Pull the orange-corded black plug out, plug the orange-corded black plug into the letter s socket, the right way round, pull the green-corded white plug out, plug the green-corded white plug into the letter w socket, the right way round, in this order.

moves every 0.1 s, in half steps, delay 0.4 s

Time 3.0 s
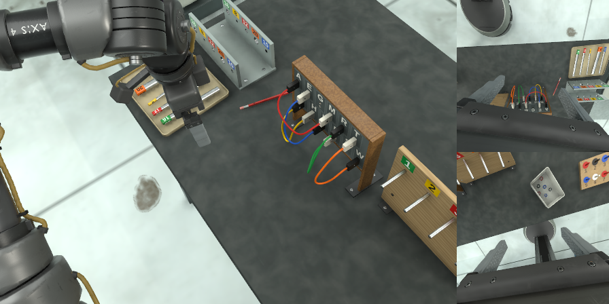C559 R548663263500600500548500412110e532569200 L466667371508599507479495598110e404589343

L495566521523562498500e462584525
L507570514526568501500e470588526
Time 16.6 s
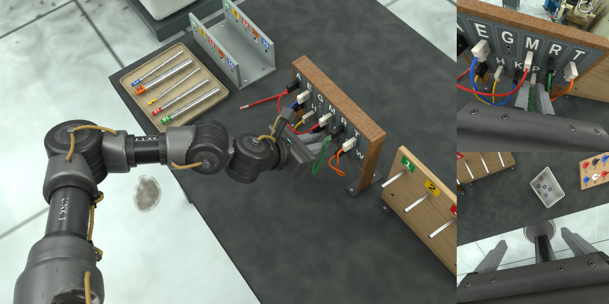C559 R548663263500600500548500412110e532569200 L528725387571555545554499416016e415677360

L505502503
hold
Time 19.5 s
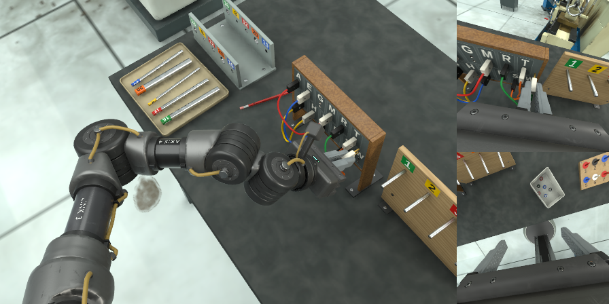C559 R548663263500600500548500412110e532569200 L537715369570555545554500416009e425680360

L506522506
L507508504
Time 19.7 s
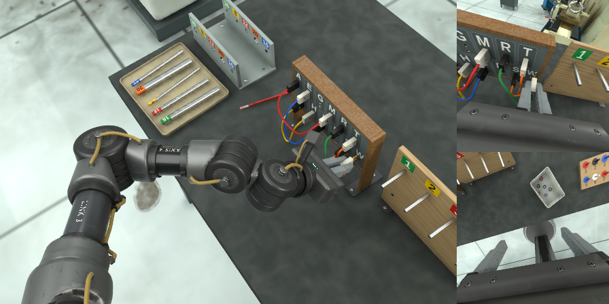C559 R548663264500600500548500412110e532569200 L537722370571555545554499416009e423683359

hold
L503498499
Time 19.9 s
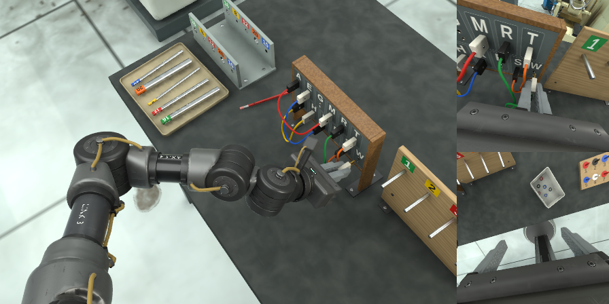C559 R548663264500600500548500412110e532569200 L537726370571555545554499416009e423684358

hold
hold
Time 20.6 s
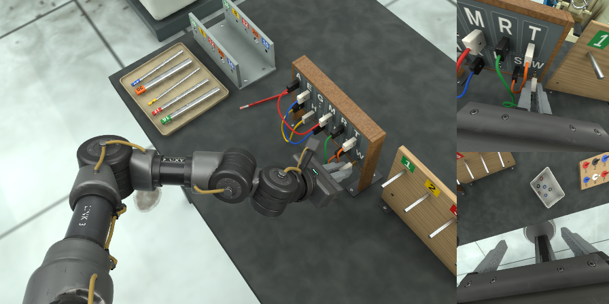C559 R548663263500600500548500412110e532569200 L538728371571555545554499416009e424686358

L518498510
L520500513
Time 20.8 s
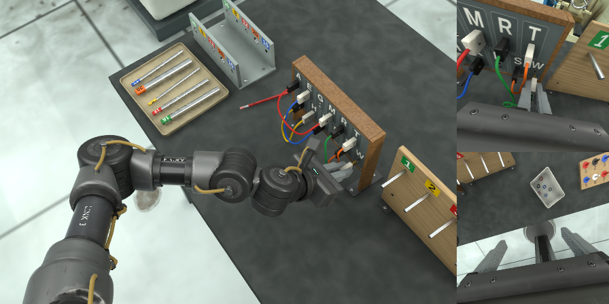C559 R548663263500600500548500412110e532569200 L538728372571555545554499416009e424686358

L522500515
L520500513
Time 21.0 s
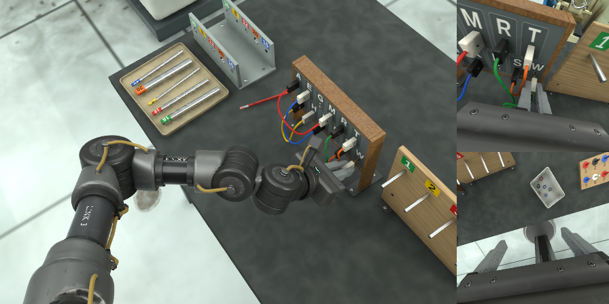C559 R548663263500600500548500412110e532569200 L540728372571555545554500416009e426687358

hold
L508500506
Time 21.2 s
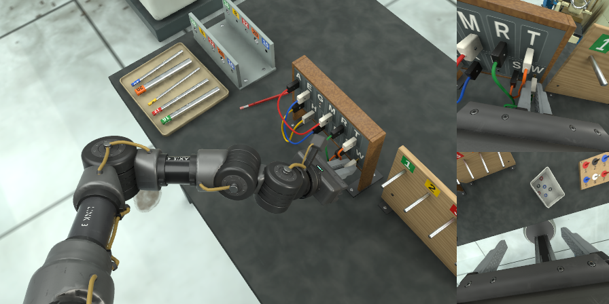C559 R548663263500600500548500412110e532569200 L541728373571555545554500416009e427687357

L502500501
L498500499
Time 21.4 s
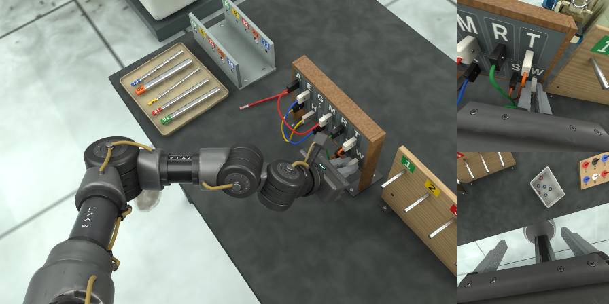C559 R547663263500600500548500412110e532569200 L542728374570556544553500415009e428687357

L495500497
hold
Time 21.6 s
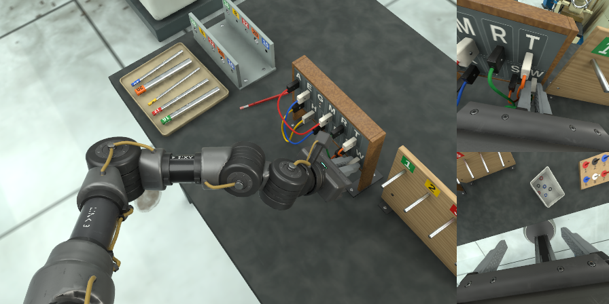C559 R548663263500600500548500412110e532569200 L542728374570555544553500415009e428687357

hold
hold
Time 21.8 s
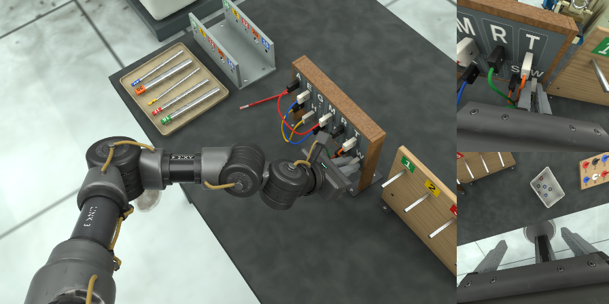C559 R548663263500600500548500412110e532569200 L542728374571555544554500416009e428687357

L495500497500500500510
L495500497500500500507
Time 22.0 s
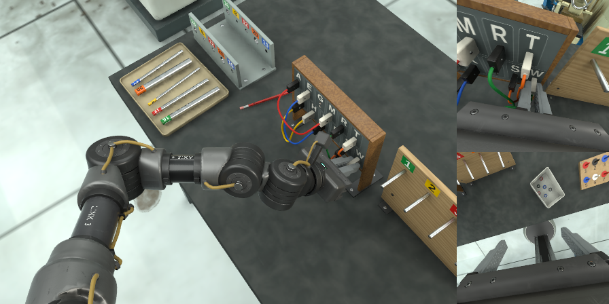C559 R548663264500600500548500412110e532569200 L542728374571555545554500416009e427687358

hold
L499498497
L496496495
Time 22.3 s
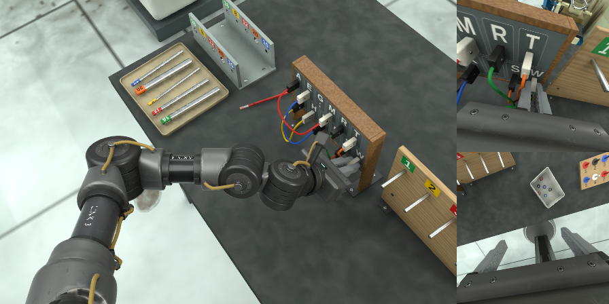C559 R548663264500600500548500412110e532569200 L542728374571555545554500416009e427687357

L485492490
L474486485
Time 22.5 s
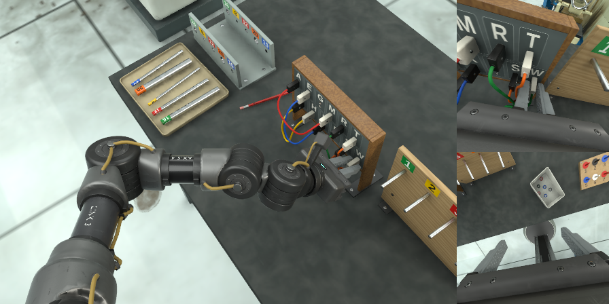C559 R548663264500600500548500412110e532569200 L542728374571555545554500416019e427687357

L467476480
L464464478
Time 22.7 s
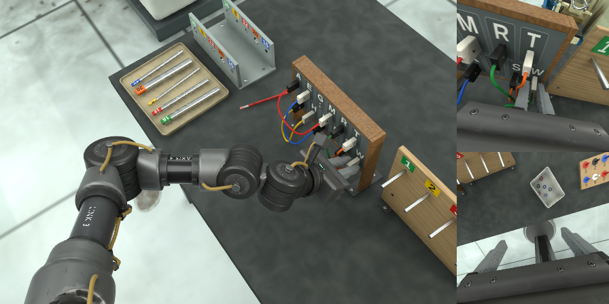C559 R548663263500600500548500412110e532569200 L541728374571555545554499416016e426687357

L465456476
L462450474500500500524
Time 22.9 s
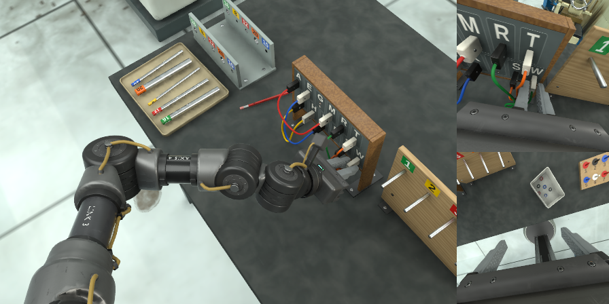C559 R548663264500600500548500412110e532569200 L540727373571555545554499416016e425686358

L460444473
L464446475
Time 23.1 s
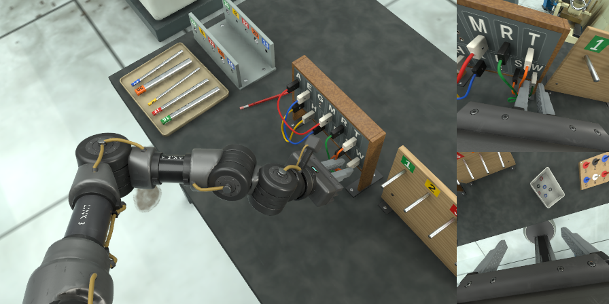C559 R548663264500600500548500412110e532569200 L536724370571555545554500416016e421683359

L471460483
L482474488
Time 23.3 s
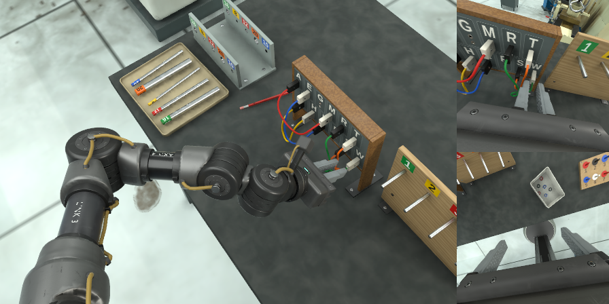C559 R548663263500600500548500412110e532569200 L532719368571554545554499416016e418679360

L490486493
L497494498
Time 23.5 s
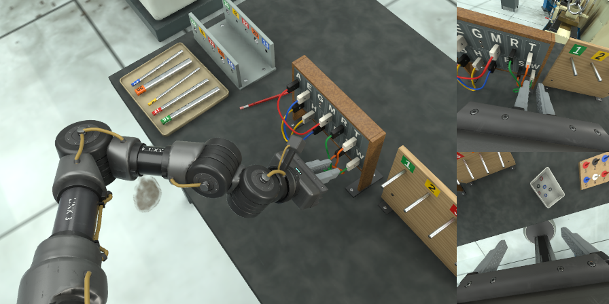C559 R548663264500600500548500412110e532569200 L527713365571554545554500416027e416674361

hold
L500498500
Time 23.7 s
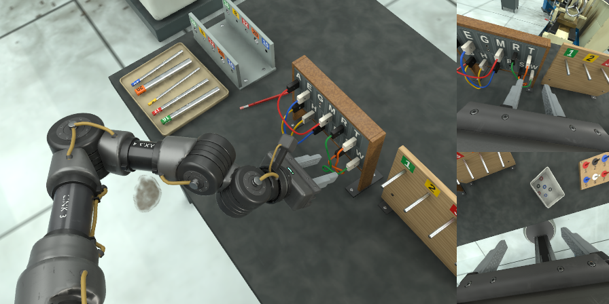C559 R548663263500600500548500412110e532569200 L525710363571554545554500416040e416672362

hold
hold
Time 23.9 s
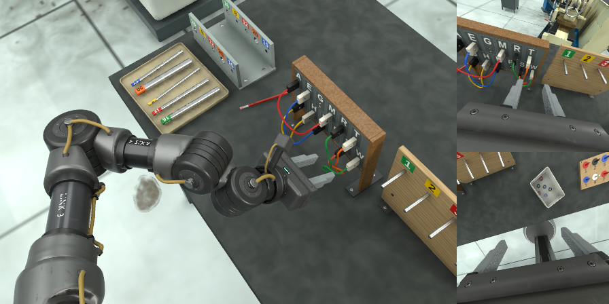C559 R548663263500600500548500412110e532569200 L524708363571554545554500416040e415671362

hold
L501500498
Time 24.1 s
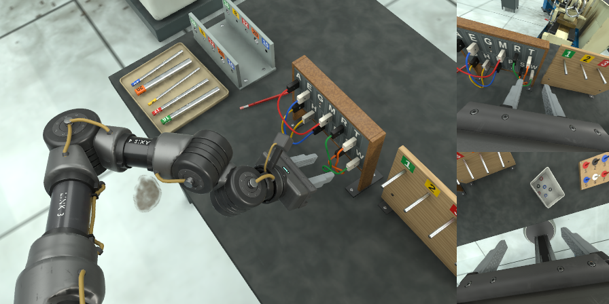C559 R548663264500600500548500412110e532569200 L524708363571554545554499416040e415671362

hold
hold
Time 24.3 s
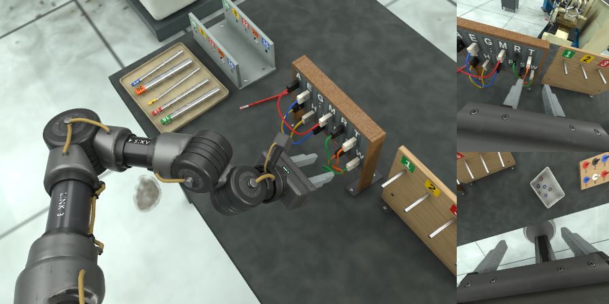C559 R548663263500600500548500412110e532569200 L524708363571555545554499416040e415670362

hold
hold
hold
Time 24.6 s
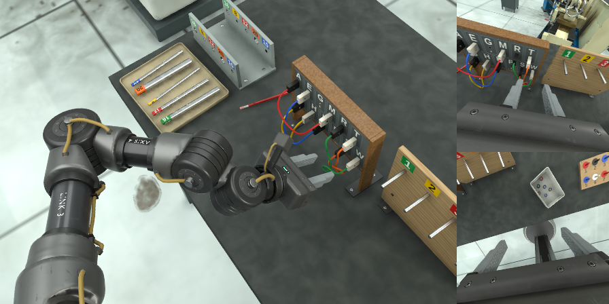C559 R548663264500600500548500412110e532569200 L524708363571555545554500416040e416671362

hold
hold
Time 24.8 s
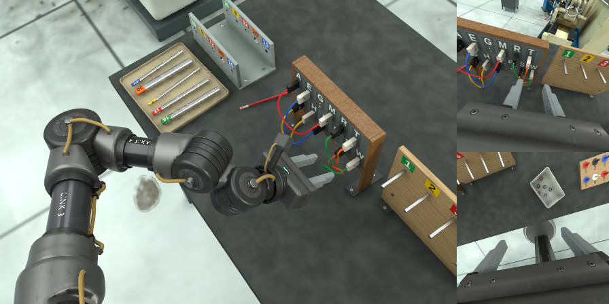C559 R548663264500600500548500412110e532569200 L524708362571555545554500416040e416671362

hold
hold
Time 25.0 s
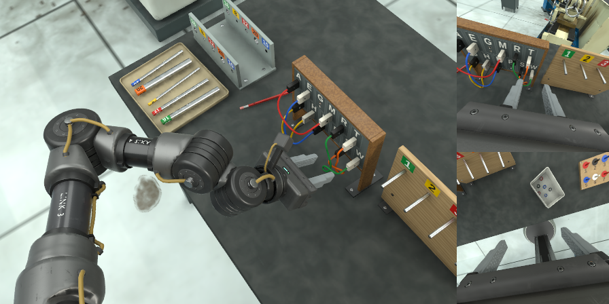C559 R548663263500600500548500412110e532569200 L524708362571555545554500416040e416671362

hold
hold
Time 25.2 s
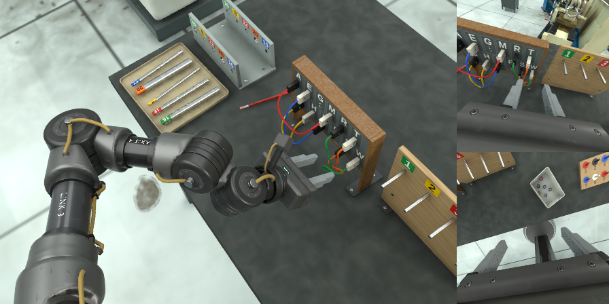C559 R548663264500600500548500412110e532569200 L524708362571555545554499416040e416671362

hold
hold
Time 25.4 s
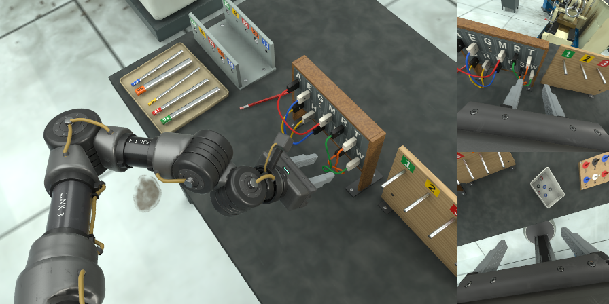C559 R548663264500600500548500412110e532569200 L524708362571555545554499416040e416671362

done
